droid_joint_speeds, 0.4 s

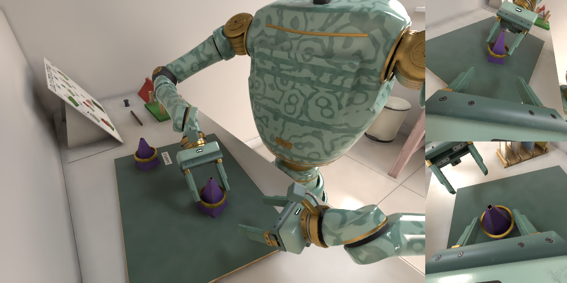R joints 61 46 -77 118 -133 44 -10, 455 -32 60, 28 73 -62, 93 -36 0, 71. L joints 41 50 -46 110 -95 61 -73, 447 101 78, 6 -86 -50, -100 -7 0, 90. Torso joints 275. Camera 737 263 504, -58 -58 -58, -70 72 -3

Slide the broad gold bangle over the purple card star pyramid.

[0.02, 0.09, 0.02, 0.08, 0.05, 0.01, -0.01, 0.09, 0.00, 0.00, 0.00, 0.01, 0.00, 0.00, 0.01, 0.18, 0.000]
